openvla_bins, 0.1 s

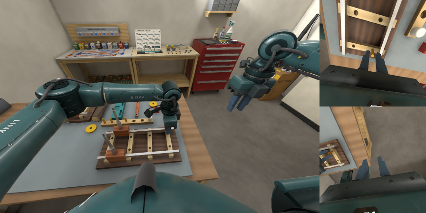R 286 3 403, 0 74 67, 100 -5 6, 30. L 38 105 501, 1 74 67, -9 -67 74, 19. Base. Camera 511, 0 -74 -67

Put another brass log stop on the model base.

128 128 128 128 128 128 68 122 120 123 128 128 128 43 128 128 128
